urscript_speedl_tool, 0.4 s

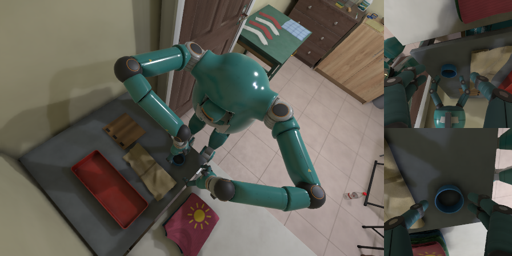R 104 876 313, 7 100 -6, 77 -2 64, 75, tips 0 -47 145, 12 46 146, -12 46 146. L 178 817 211, -25 87 43, -85 1 -52, 86, tips 0 52 146, 12 -51 147, -12 -50 147. Base. Camera 924, 17 86 48, 98 -20 0

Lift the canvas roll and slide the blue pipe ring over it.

speedl(in_tool([0.078, -0.103, -0.063, 0.00, 0.10, -0.14]), a=5) # right
rq_move(108) # right
set_thumb([0.000, 0.004, 0.000]) # right
set_index([0.000, -0.004, 0.000]) # right
set_middle([0.000, -0.005, 0.000]) # right
speedl(in_tool([0.000, 0.000, 0.000, 0.00, 0.00, 0.00]), a=5) # left
rq_move(82) # left
set_thumb([0.000, 0.000, 0.000]) # left
set_index([0.000, 0.000, 0.000]) # left
set_middle([0.000, 0.000, 0.000]) # left
set_base([0.000, 0.000, 0.000])
